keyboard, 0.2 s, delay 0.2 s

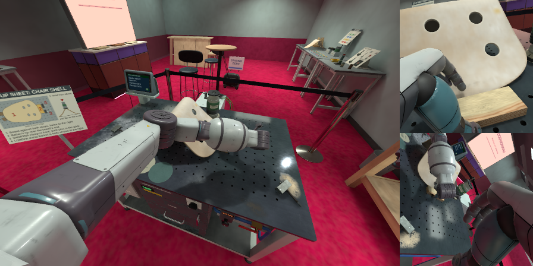R 518 270 168, 12 87 49, -68 -28 68, 64, tips 22 16 153, 30 100 154, 6 100 155. L 153 580 599, -9 87 48, 94 23 -25, 45, tips 21 -13 153, 21 -103 155, 9 -54 92. Base. Head 14 40. Camera 1494, 0 65 76, 100 0 0

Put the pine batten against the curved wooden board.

L> a7 w2 x1
